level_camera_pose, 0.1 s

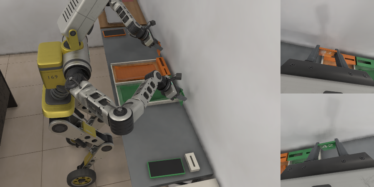R 256 866 811, 75 64 18, 23 0 -97, 49. L 165 867 1205, 75 64 17, 22 0 -98, 49. Base. Camera 1845, 4 73 68, 100 -6 0
R564716453575564518523500403049 L541717551575564517522500402049 B500500500

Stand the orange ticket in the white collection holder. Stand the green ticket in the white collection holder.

R563717464575564518523500403039 L545717538575564517521500402039
